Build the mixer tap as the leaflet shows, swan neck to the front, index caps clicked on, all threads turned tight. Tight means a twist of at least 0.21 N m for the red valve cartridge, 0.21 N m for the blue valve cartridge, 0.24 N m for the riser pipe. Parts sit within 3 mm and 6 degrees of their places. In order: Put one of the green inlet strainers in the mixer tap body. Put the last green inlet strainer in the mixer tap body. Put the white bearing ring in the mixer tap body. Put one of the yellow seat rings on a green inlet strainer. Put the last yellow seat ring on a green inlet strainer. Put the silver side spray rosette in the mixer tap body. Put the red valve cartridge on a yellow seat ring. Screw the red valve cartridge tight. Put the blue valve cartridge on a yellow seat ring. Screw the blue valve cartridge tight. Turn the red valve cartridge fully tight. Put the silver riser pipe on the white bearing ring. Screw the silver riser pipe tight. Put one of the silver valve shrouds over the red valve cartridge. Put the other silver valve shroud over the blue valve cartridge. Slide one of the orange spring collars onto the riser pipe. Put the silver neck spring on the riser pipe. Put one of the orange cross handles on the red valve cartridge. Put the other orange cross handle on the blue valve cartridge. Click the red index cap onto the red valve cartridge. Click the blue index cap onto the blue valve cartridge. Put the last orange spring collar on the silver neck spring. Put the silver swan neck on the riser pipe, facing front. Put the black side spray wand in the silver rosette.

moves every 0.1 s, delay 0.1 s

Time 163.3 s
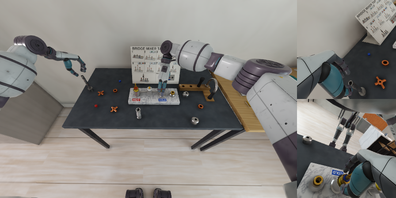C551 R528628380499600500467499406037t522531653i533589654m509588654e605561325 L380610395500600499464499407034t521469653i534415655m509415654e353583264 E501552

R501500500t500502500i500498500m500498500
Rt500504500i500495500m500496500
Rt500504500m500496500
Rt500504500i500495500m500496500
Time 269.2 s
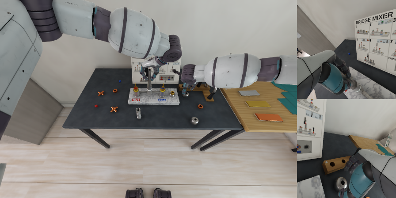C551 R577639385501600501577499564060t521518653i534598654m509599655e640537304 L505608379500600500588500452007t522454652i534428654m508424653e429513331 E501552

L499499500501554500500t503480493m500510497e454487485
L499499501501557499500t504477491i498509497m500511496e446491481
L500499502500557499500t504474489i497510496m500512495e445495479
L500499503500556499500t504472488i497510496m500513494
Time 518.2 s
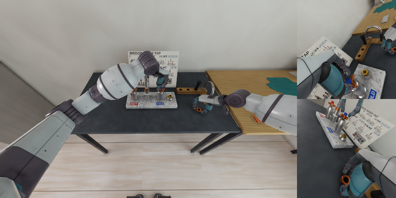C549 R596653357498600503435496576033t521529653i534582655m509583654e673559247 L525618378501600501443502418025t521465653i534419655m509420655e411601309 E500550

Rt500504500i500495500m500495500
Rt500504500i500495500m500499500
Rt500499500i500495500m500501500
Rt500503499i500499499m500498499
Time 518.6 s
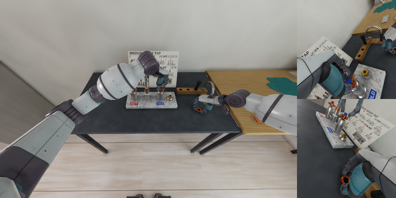C549 R596652357498600503435496576027t521531653i534577655m509579655e673559247 L525618378501600501443502418025t521464653i534419655m509420655e411601309 E500550

Rt501507499i499498499m500496499
Ri499499499
Rt501506499m500498499 L500499500
Rt500506499m500497499 L500495500
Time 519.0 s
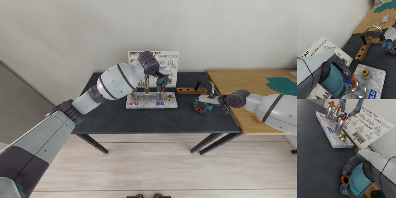C549 R596653357498600503435496576026t521532653i534577654m509579655e673559247 L525618378501600501443502418025t521464653i534419655m509420655e411601309 E500550

Rt500507499 L500490500
Ri500497499m499496499 L499481499
L496473496
Rt500508498 L485472486500501500500e485487501
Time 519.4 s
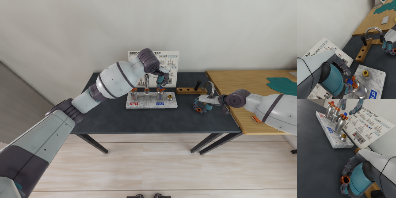C549 R596652357498600503435496576025t521532653i534577654m509579655e673559247 L525614378501600501443502418025t521464653i534419655m509420655e411599310 E500550

L473478475t500502501i500498500m500498500e471490493
R500501500i499497499m500496498 L464484467500502500500t500505501i500495500m500494500
Rt500509498m500495498 L461487465499503501500t500508500i500493500m500492500
L459488465
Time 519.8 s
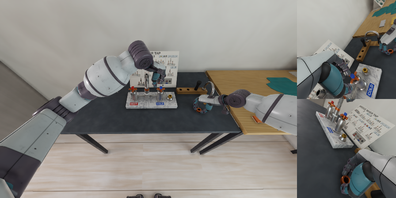C549 R597652357498600503435496576025t521533653i534576654m508579655e673559247 L516604369501600502442503419028t521466654i534418655m509418655e401595307 E500550

L459488468498502501500
L456487473498503501500t500501500
L452486480498503501500
L449485489499503500500
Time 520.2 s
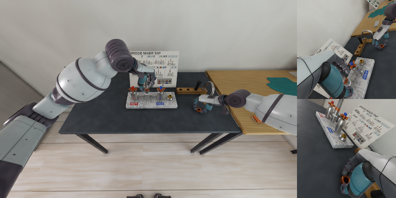C549 R596652357497600503435496576024t521533653i534576654m509579654e673559247 L498598355501600502439502421040t521472653i534412655m509412655e384593297 E500550

L448484496499503500500
L448484503498503501500e462477473
L449485508498503501500
L451485512499503501500
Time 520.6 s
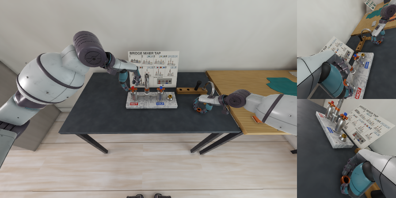C549 R597652357498600503435496576024t521533653i534576654m509579654e673559247 L480592352501600501436501423040t521472653i534412655m509412655e367585284 E500550

L453486514499503500500
L461487514499502500500
L469491513499501501500
L479494510499501501500
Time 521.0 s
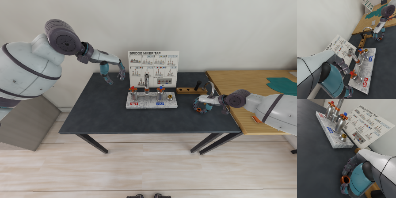C549 R597653357498600503435496576024t521533653i534576654m509579654e673559247 L458586357501600500432500427040t521472653i534412655m509412655e357578275 E500550

L487496507
L494498503
hold
hold
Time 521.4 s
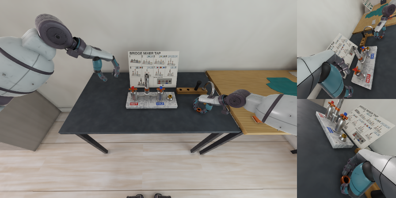C549 R597653357498600503435496576024t521533653i534576654m509579654e673559247 L451584360500600499431499427040t521472653i534412655m509412655e355576273 E500550

L500500500
R500500500
R500496500
R500490500
R500478500
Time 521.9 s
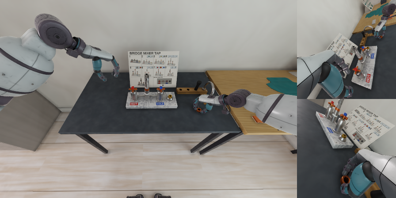C549 R597652357498600503435496576024t521533653i534576654m509579654e673559247 L451584360500600499431499427040t521472653i534412655m509412655e355576273 E500550

R498468501
R492459503
R484455504
R472457507
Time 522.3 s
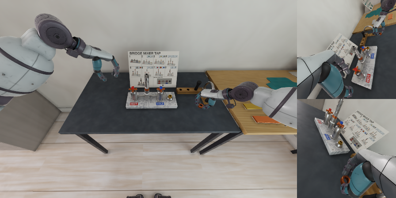C549 R595640358498600504435496576024t521533653i534576654m509579654e674556245 L451584360500600499432499427040t521472653i534412655m509412655e355576273 E500550

R462463509e494502522
R455469511e491505530
R453472512
R452473512
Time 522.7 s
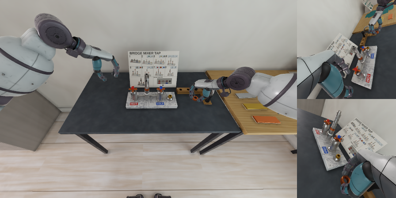C549 R578622361498600503435496576024t521533653i534576654m509579654e672555253 L451583359500600499432499427040t521472653i534412655m509412655e355576273 E500550

R453473512
R452472512
R452473511
R452473511e477503542
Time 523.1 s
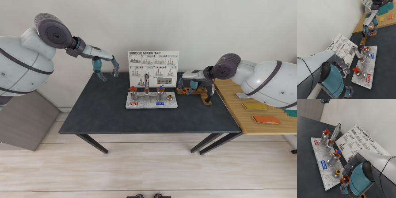C549 R558610365498600503435496576024t521533653i534576654m509579654e665560268 L451583359500600499432499427040t521472653i534412655m509412655e355576273 E500550

R452473511e475500542
R452472512e472500543
R452473511e470500542
R453474511e467498542
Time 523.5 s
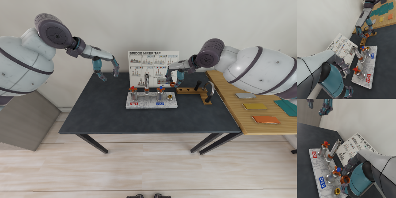C549 R537599370498600503435496576024t521533653i534576654m509579654e654561286 L451584359500600499432499427040t521472653i534412655m509412655e355576273 E500550

R453472512e466495541
R452473511e463494540
R452473511t499509498e462492538
R453473511e462490535
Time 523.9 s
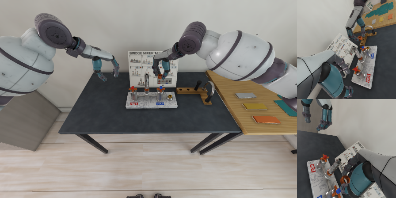C549 R517587374498600503435497576024t521533653i534576654m509579654e639560303 L451583359500600499432499427040t521472653i534412655m509412655e355576273 E500550

R456477510e462490532
R465490508
R477505505
R490512503
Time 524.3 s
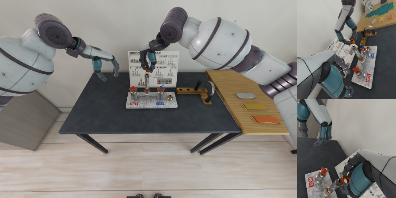C549 R500581377498600502435497576024t520533653i534576654m509579654e624556316 L451584359500600499432499427040t521472653i534412655m509412655e356576273 E500550

R498511501
hold
hold
R500499500
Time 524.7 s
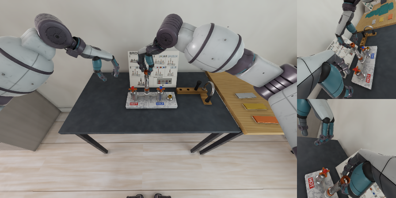C549 R499584378498600503435496576024t520533653i534576654m509579654e622559317 L451583359500600499432499427040t521472653i534412655m509412655e355576273 E500550

hold
R500501500
R500503500
R500505499
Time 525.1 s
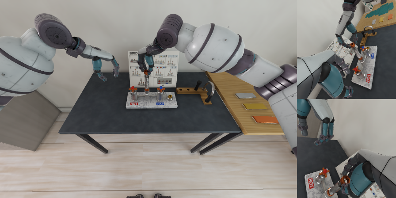C549 R499585378498600503435496576024t520533653i534576654m509579654e622559317 L451584359500600499432499427040t521472653i534412655m509412655e355576273 E500550

R499505500
R499504501
R499503500
hold
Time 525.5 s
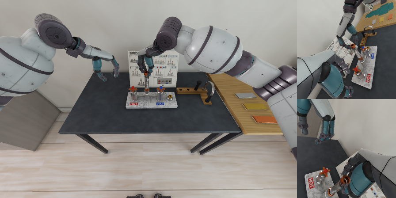C549 R498587378498600503435496576024t520533653i534576654m509579654e622560317 L451584359500600499432499427040t521472653i534412655m509412655e355576273 E500550

R500501498
R501502498
R502502499
hold
